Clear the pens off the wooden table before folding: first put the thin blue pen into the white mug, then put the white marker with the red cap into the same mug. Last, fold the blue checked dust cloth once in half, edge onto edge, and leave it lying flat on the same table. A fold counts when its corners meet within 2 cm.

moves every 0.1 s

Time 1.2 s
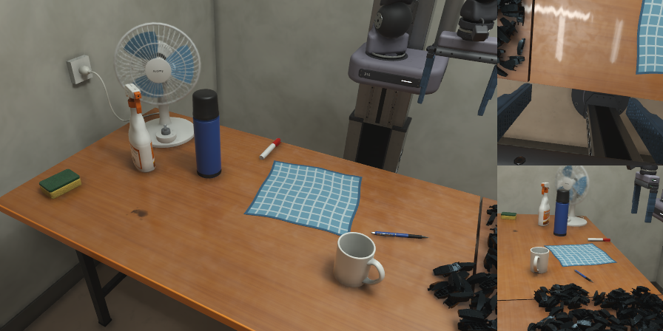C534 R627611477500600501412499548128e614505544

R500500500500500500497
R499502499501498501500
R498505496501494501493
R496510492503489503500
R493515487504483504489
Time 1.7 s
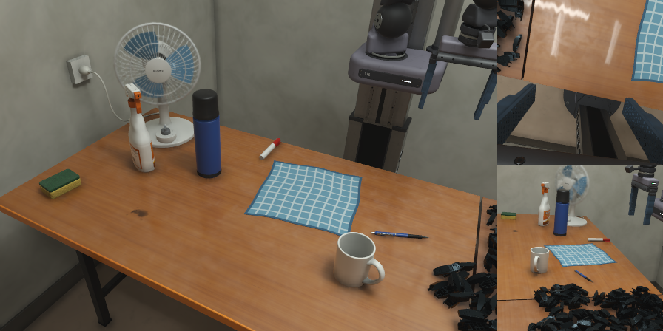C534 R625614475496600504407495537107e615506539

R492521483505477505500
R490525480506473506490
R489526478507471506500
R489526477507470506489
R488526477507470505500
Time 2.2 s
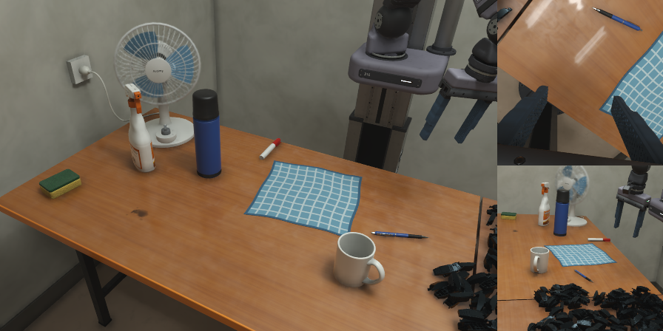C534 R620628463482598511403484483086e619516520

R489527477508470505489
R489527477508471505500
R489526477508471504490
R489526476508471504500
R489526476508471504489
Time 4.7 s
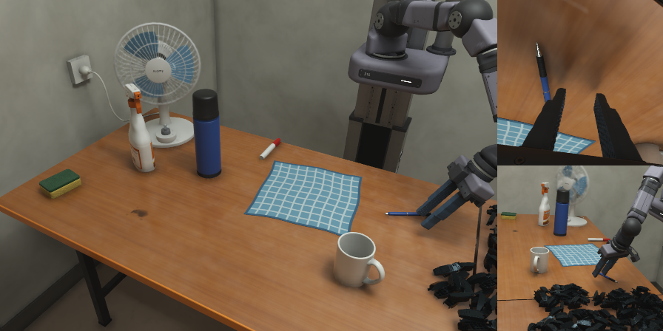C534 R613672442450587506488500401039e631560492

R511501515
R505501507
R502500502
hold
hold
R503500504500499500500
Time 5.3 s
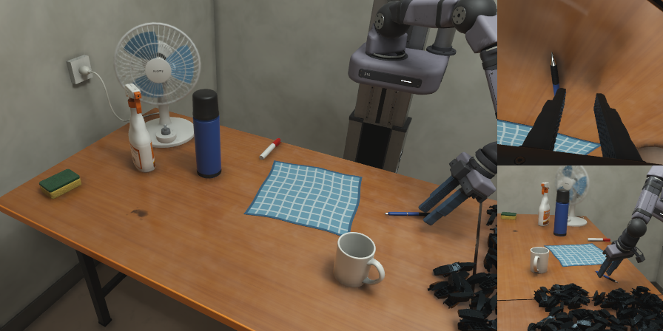C534 R615672445450587506488500401039e633557493

R506500509500497500500
R510500514500495500500
R512500517500494500500
R511500516500495500500
R508499511500496500500
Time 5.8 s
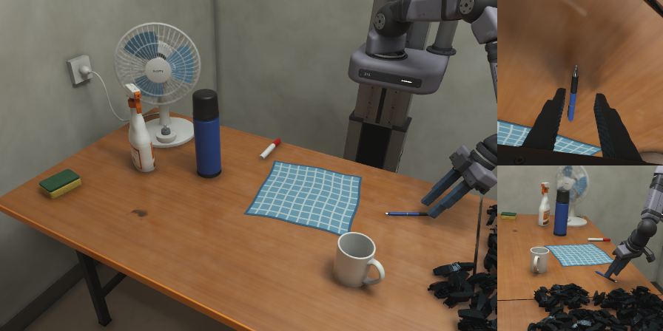C534 R620672452450587502496500400039e637552496

R504500505
hold
hold
hold
R499501501
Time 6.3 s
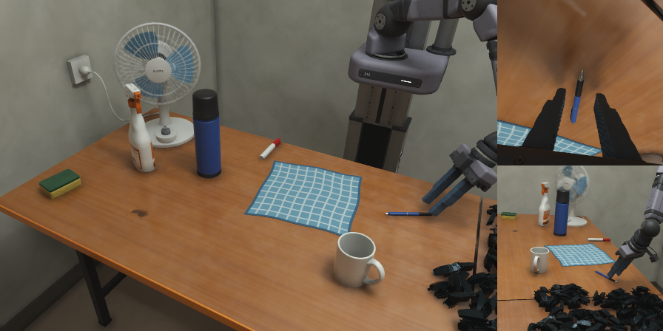C534 R621672454450587501498500400039e638551497

R499503500
R499505500
R499506499
R499506499
R499506500
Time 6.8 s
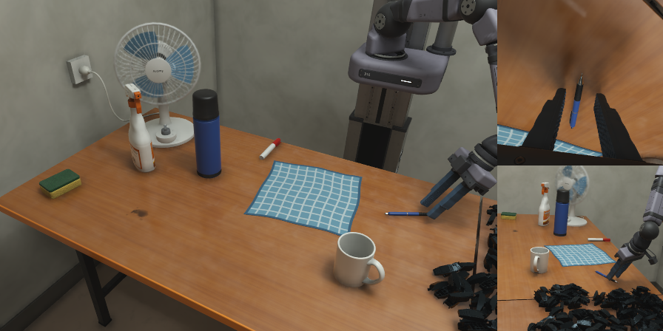C534 R620675454450587501498500400039e637553496

R499506500
R500505500
R500505500
R500505500
R500506500
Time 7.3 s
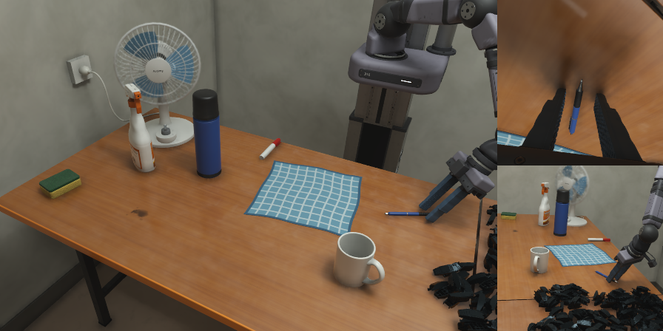C534 R620678454450587501498500400039e638555495

R500506500
R500500500
hold
hold
hold
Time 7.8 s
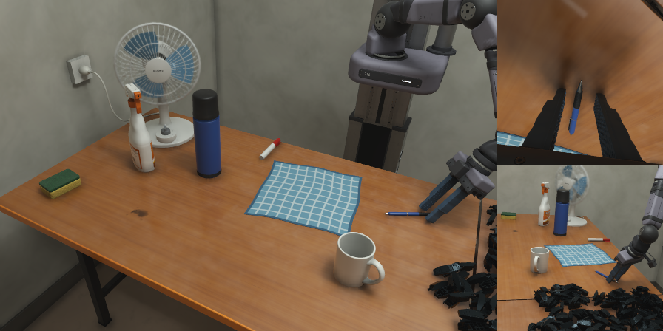C534 R620678454450587501498500400039e638555495

hold
hold
R500500500500500500461
hold
hold
hold
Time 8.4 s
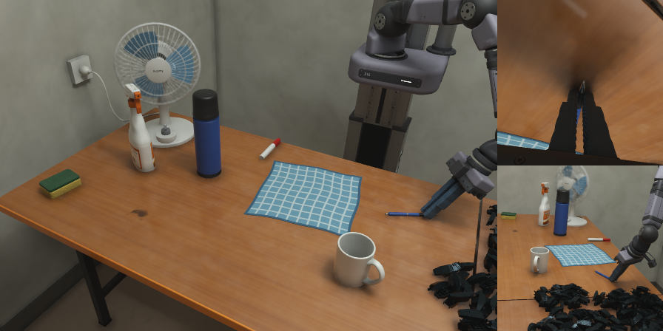C534 R620678454450587501498500400008e638555495

R500499500
R500494500
R500487500
R500477500
R500470500
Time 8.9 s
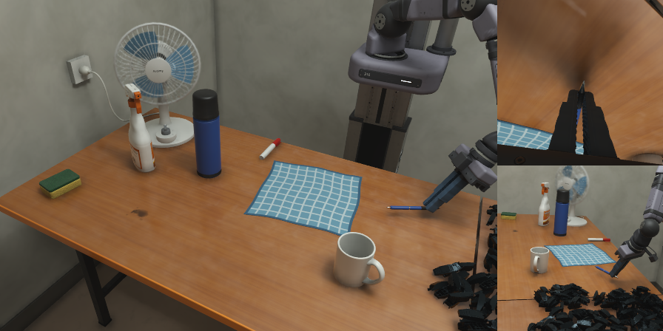C534 R620671454450587501498500400008e637551497

R500479501
hold
R499499500
R500500499
R500499499500501500500
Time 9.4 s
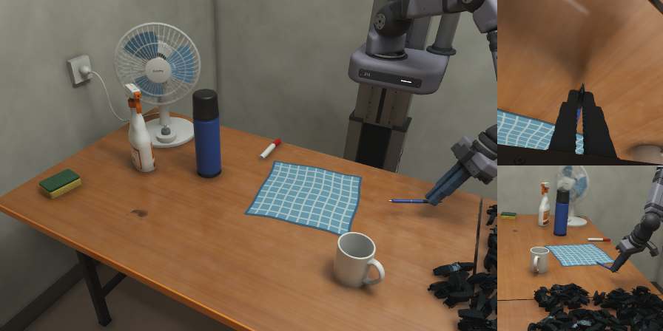C534 R620667454450587501498500400008e636547498

R496497497499504498500
R491492494499508495500
R484485489499514490500
R477478484497520485500
R471472478495524481500
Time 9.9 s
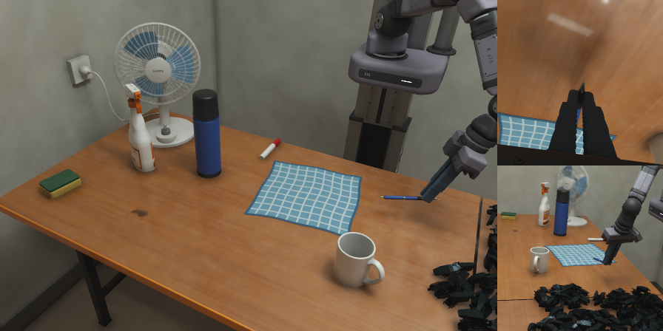C534 R612659448468594509472499404008e626542497

R467468474494526478500
R465465471491525477500
R465464469489523478500
R465464468487520478500
R465464467486518479500
